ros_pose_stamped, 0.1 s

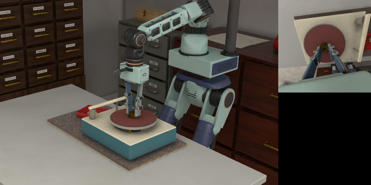R 628 221 143, 0 0 -100, 14 -99 0, 28. Base. Camera 1704 1394 828, -64 -68 -36, -73 68 2
pose: {position: {x: 0.6282, y: 0.2206, z: 0.1435}, orientation: {x: 0.997, y: 0.072, z: 0.002, w: 0.002}}
gripper: {position: 0.0275}
base: {forward: 0.0000, left: 0.0000, turn_left: 0.000}

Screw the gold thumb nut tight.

pose: {position: {x: 0.6287, y: 0.2208, z: 0.1435}, orientation: {x: 0.994, y: 0.105, z: 0.002, w: 0.002}}
gripper: {position: 0.0166}
base: {forward: 0.0000, left: -0.0001, turn_left: 0.000}
